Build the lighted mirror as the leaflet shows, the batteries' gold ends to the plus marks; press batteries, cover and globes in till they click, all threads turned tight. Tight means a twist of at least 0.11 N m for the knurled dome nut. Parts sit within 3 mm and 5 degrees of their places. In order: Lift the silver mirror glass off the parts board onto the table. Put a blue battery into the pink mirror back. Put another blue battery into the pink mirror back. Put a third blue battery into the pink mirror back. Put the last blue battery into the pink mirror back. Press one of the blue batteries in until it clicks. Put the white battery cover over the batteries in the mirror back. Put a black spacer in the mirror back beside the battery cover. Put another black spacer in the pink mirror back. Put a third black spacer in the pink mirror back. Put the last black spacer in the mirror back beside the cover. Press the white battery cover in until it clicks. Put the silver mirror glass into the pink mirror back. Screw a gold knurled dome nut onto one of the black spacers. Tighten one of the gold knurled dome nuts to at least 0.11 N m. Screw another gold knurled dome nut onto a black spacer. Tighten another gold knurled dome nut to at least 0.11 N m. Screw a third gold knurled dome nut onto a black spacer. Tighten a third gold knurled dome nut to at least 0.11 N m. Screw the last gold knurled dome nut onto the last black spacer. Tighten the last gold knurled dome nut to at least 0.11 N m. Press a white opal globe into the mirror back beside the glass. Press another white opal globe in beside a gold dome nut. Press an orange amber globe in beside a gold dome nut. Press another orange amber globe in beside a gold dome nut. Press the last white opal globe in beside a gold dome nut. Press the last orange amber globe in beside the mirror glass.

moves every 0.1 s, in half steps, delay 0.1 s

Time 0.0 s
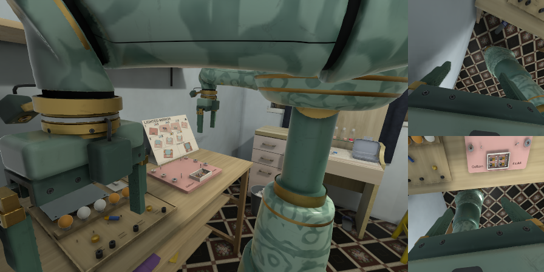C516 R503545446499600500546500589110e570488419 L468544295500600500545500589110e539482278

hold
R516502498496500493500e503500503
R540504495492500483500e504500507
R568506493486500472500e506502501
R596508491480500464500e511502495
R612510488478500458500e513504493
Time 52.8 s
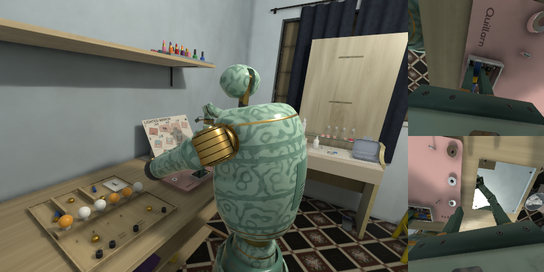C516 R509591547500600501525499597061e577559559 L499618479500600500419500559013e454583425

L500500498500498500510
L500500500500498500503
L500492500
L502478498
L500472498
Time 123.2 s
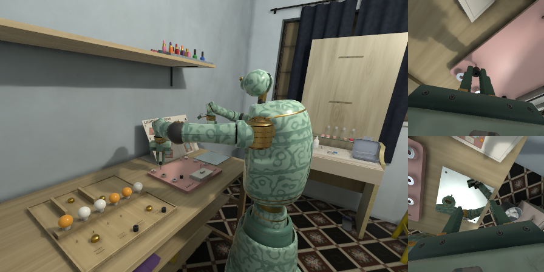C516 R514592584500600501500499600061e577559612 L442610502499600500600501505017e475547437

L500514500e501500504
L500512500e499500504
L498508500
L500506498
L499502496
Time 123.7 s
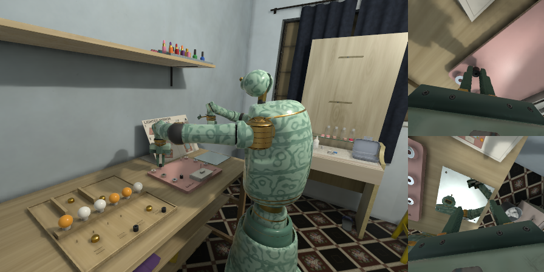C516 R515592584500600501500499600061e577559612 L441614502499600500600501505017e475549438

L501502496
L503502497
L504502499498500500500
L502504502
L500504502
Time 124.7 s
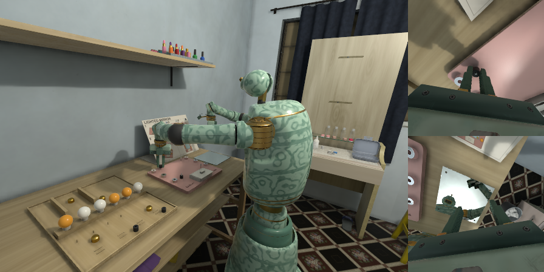C516 R514592584500600501500499600061e577559612 L442615502499600499600501505017e475549438

L500514500
L500512500
L502508500
hold
hold
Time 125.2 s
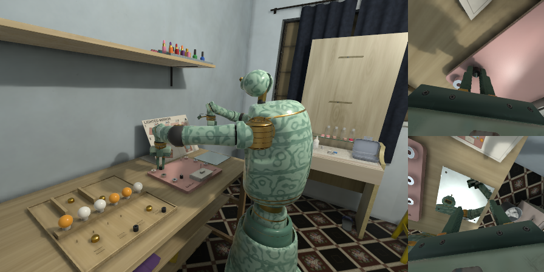C516 R514591584500600501500499600061e577559612 L442618502499600499600501505017e475551438

L500500498500500500510
hold
hold
L502498500
L502496500
L500488500
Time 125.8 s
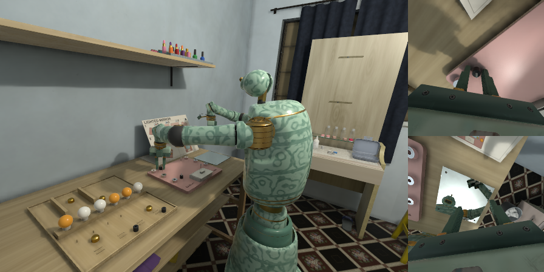C516 R514592584500600501500499600061e577559612 L441618502499600499600501505027e475551438

L500480500
L502476500
L502474500
L503466493
L504456481
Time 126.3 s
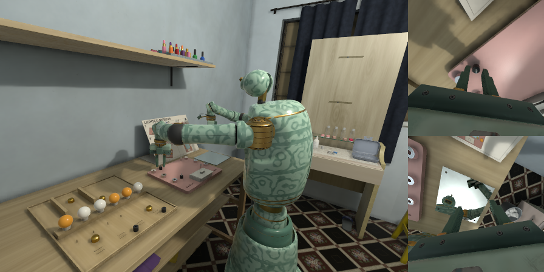C516 R514591584500600501500499600061e577559612 L442613502499600499600501505027e475549438

L511444459
L516440435500498500500
L522458407500490500500
L528484385500482498503
L530498377500476498500
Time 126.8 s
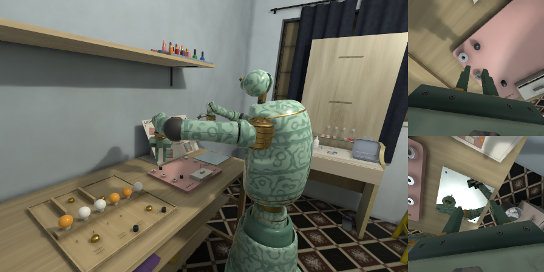C516 R514592584500600500500500600061e577559612 L444601491498600500600502506027e473540421

L531500372500474498500
L532500374500474498500
L532502376500472498500
L532502374500472498500
L532500374500472498500
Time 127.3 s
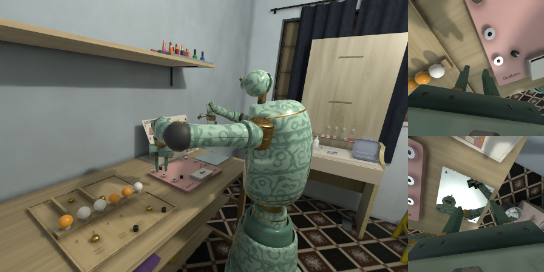C516 R514592584500600500500500600061e577559612 L452601456498600500595502531030e481539389

L530500377500472498500
L530502377500474498500
L529502383500480498500
L526502396500486498500
L518512424
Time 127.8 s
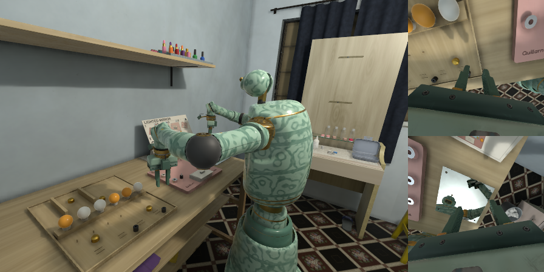C516 R514591584500600500500500600061e577559612 L460601424499600501586500551030e501541363

L511520457
L504516481
hold
hold
hold
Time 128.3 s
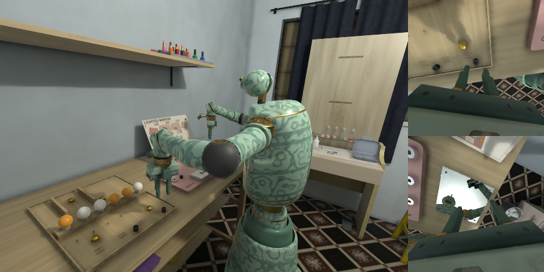C516 R514591584500600501500499600061e577559612 L463604413500600501584500554030e510543357

hold
L502514500
L503530497
L505546497
L503554497
L502552498
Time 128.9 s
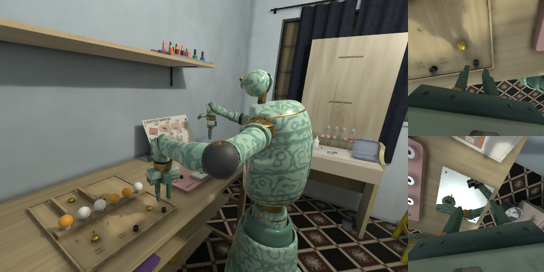C516 R514591584500600501500499600061e577559612 L463610413500600501584500554030e510544357

L502542500
L502530500
L502522500
hold
L500502500
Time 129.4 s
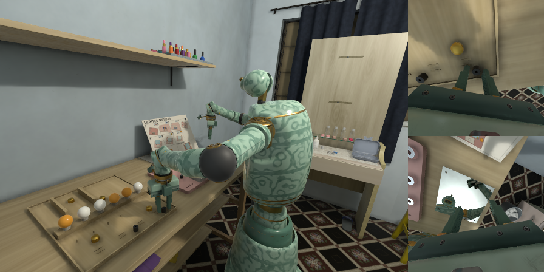C516 R514591584500600501500499600061e577559612 L463620412500600501584500554030e508546358

hold
hold
L500498500500500500493
hold
L500500500500500500493
L502500500500500500493
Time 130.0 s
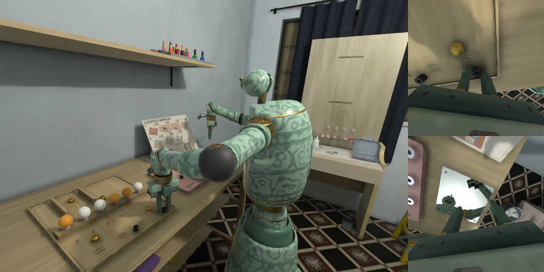C516 R514591584500600501500499600061e577559612 L463621412500600501584500554020e508546358

L502500500500500500493
L502498500500500500493
hold
L500500500500500500493
L500488502
L501468506
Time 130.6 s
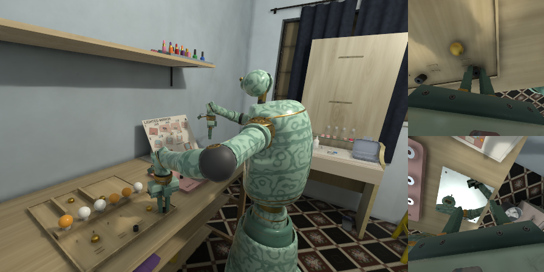C516 R514591584500600501500499600061e577559612 L463621412500600501584500554016e508546358

L502442516
L502418526e489476506
L501416551500502500500
L502430582500506500500
L503458608500510500500
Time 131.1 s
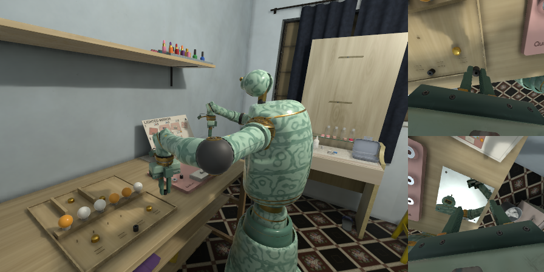C516 R515591584500600501500499600061e577559612 L464603421499600501585500553016e506542360

L502482622500512500500
L503496626500514500500
L506500628500516500500
L506500630502518500500
L506500628502516500500
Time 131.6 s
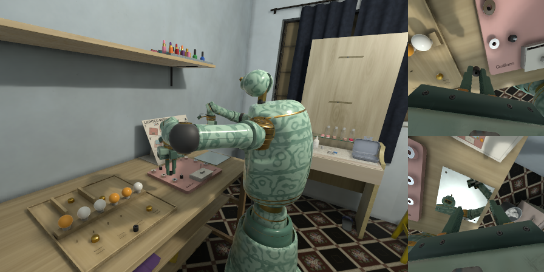C516 R514591584500600501500499600061e577559612 L464600454500600499591501542016e486537381

L504500628502516500500
L504502628502518500500
L504502630502518502500
L504500630502516502500
L504500628502516502500
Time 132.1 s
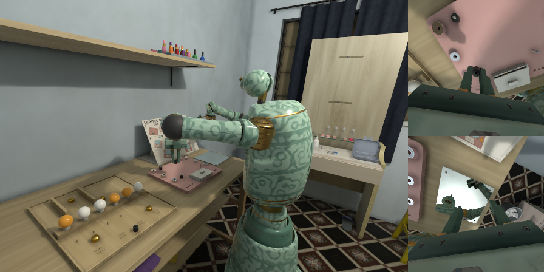C516 R514592584500600501500499600061e577559612 L465600488500600499596500527016e474536413

L502500629502518502500
L502502629500518502500
L502500629502516502500
L503504624502516502500
L502510612502514502500
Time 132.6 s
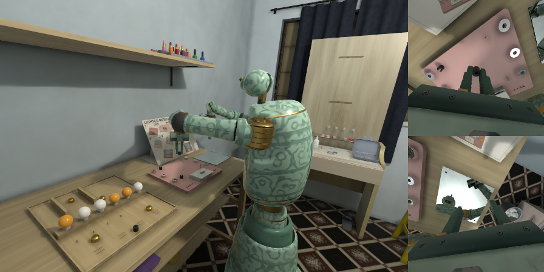C516 R514592584500600501500499600061e577559612 L466600522500600499599500512016e477539447

L502522582502510502500
L498538539502506502500
L496538511502504502500
L496520499500502502500
L500504498
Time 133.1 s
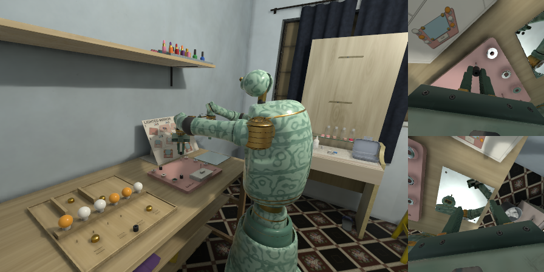C516 R514592584500600501500499600061e577559612 L467607536500600500600500505016e486546466

hold
hold
hold
hold
L502504498
L502510498500500502500
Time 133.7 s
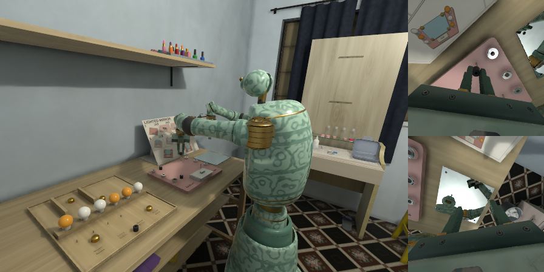C516 R514592584500600501500499600061e577559612 L467607536500600500600500505016e486546466

L502512498
L502510498
L502510498
L502512500
L502514500
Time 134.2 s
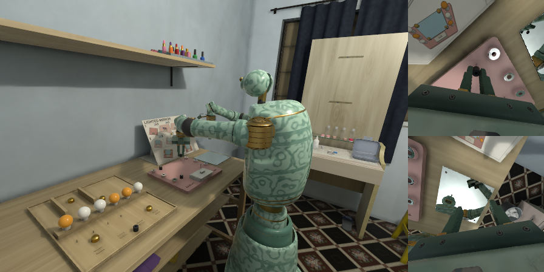C516 R514592584500600501500499600061e577559612 L467610536499600500600501505016e486548466

L502514500
L498512500
L498508500
L498504498
L499502496
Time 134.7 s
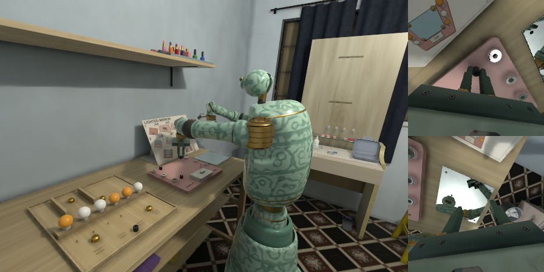C516 R515591584500600501500499600061e577559612 L467613536499600500600501505016e486550466

L501502496
L503502497
L504502499
L502504502
L501504504
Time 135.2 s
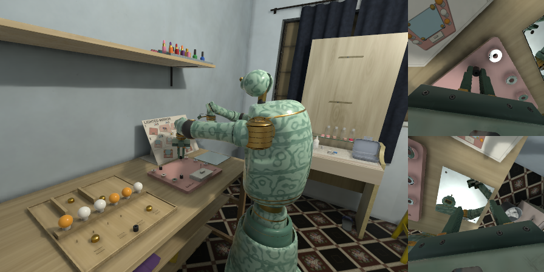C516 R514592584500600501500499600061e577559612 L467614536498600500600502505016e486550466

hold
L500506500
hold
L502506498
L502510498
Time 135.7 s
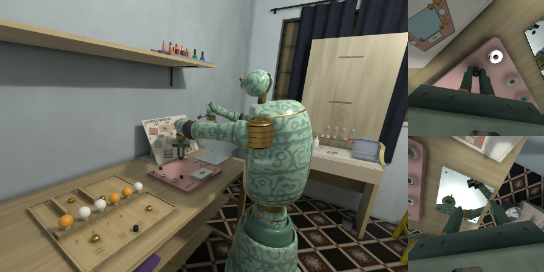C516 R514591584500600501500499600061e577559612 L467615536499600500600501505016e487551467

L500514498
L500512500
hold
hold
L502500498
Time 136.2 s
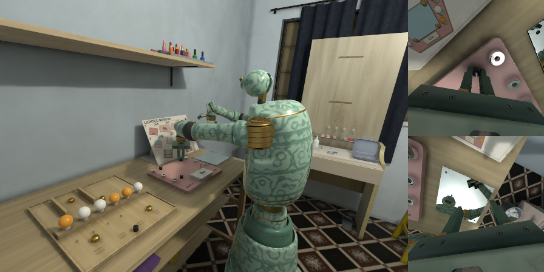C516 R514591584500600501500499600061e577559612 L467618536499600500600501505016e487552467

hold
hold
L500500500500500500511
hold
hold
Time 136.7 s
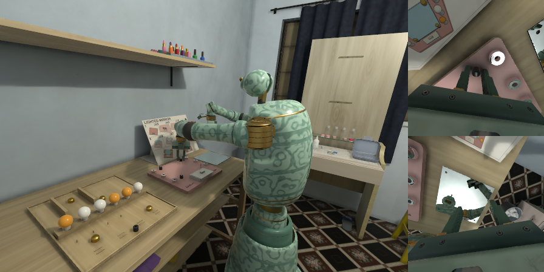C516 R514592584500600501500499600061e577559612 L467618536499600500600501505027e487553466

hold
L502496500
L502488500
L500480498
L500476498e496480501
L502474498
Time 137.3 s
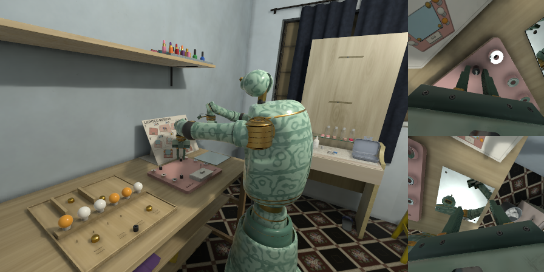C516 R514591584500600501500499600061e577559612 L467615536499600500600501505027e486551466

L500464492
L498454480
L494444454
L490442426500498500500
L485460397500494498500
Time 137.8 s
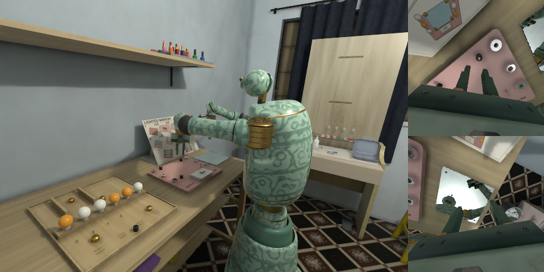C516 R514592584500600500500500600061e577559612 L466606531498600500600502505027e482544460

L483484377498490498500
L482500371498484498500
L481502369500478498500
L481500369500476498500
L483500367498474498503
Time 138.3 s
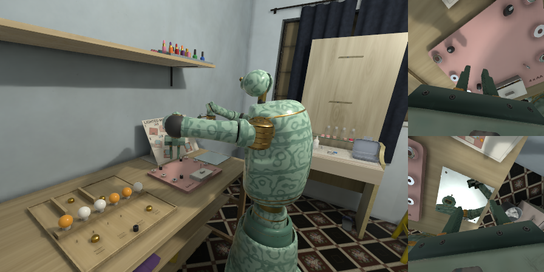C516 R514592584500600500500500600061e577559612 L461601497499600500598501519027e473539429

L483500369498472498500
L481500367500472498500
L481500367500474498500
L480502365498472498500
L481502367498472498500
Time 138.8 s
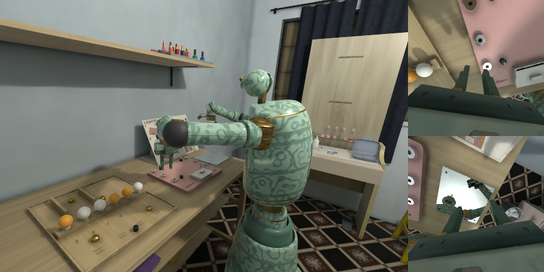C516 R514591584500600500500500600061e577559612 L456601462499600500591500542030e478538396

L481500367498472500500
L481500367500472500500
L481500367500472498500
L482500371498474498500
L481500369498474500500
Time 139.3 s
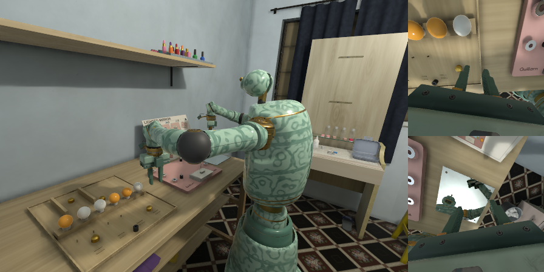C516 R514591584500600501500499600061e577559612 L451601428500600501577500563030e493540372

L481500369500472500500
L481500369500474500500
L483500377498478500500
L484502389498480500500
L489510423498486500500
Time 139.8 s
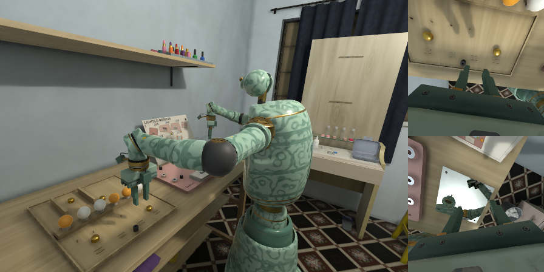C516 R514591584500600501500499600061e577559612 L447601397500600501563499578030e508542358

L494520454498492500500
L498516480
hold
hold
hold
hold
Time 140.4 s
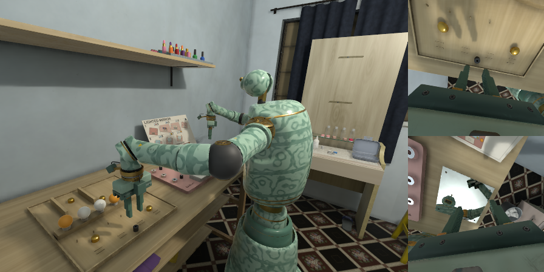C516 R514591584500600501500499600061e577559612 L445604385500600500557500582030e511543356

L499514504
L499530506
L499548504
L500556502
L502552502
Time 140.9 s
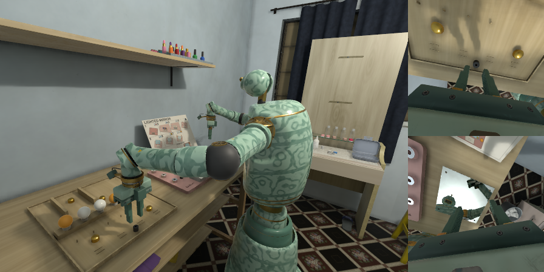C516 R514591584500600501500499600061e577559612 L444612386500600500557500582030e510544357

L502540502e493498504
L500530500
L500520498
L502512500
hold
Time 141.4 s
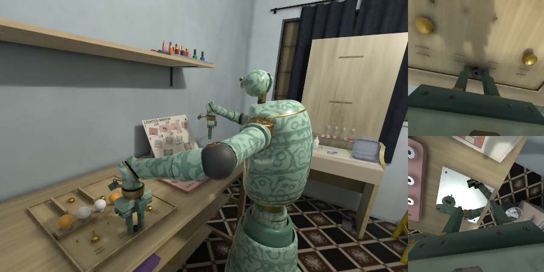C516 R514591584500600501500499600061e577559612 L444621387500600500557500582030e508544358

hold
hold
L502498500500500500493
hold
L500498500500500500493
hold
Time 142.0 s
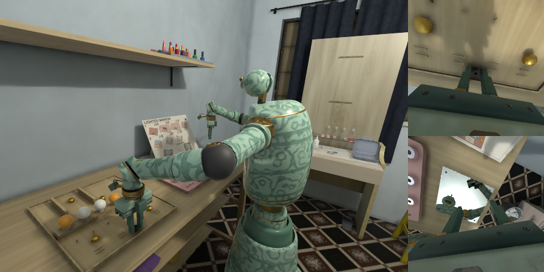C516 R514591584500600501500499600061e577559612 L445621387500600500557500582016e508545358

L500500500500500500493
hold
L502488502
L503470505
L507442515
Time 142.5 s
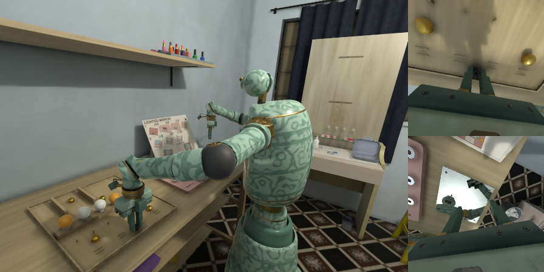C516 R514592584500600501500499600061e577559612 L444619387500600500557500582016e508544358

L511416524500502500500
L520412545500506500500
L533430575500514500500
L544456599500526498500
L552480614502538498500
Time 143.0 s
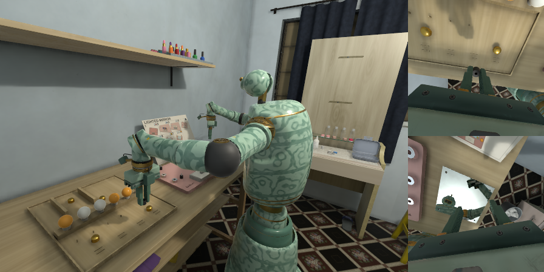C516 R514591584500600501500499600061e577559612 L449602397499600500561501579016e510542357

L553494619502546498500
L553500619502550498500
L553500621502552500500e445486547
L553500621502554500500
L553500619500554500500
